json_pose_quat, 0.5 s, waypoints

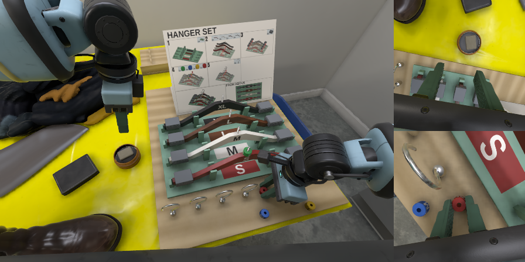R 365 -206 30, 3 25 -97, 99 -15 -1, 20. L 479 160 225, -4 22 -98, 98 20 0, 48. Base. Head -2 52. Camera 196 -3 534, 61 -2 -79, -4 -100 0
{"right": {"position": [0.365, -0.206, 0.030], "rotation": [0.085, -0.754, -0.645, -0.093], "gripper": 0.020}, "left": {"position": [0.479, 0.160, 0.225], "rotation": [0.085, -0.630, -0.768, -0.072], "gripper": 0.048}, "base": [0.000, 0.000, 0.000], "head": [-0.036, 0.909]}

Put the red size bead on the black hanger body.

{"right": {"position": [0.366, -0.206, 0.066], "rotation": [0.082, -0.772, -0.623, -0.096], "gripper": 0.000}}
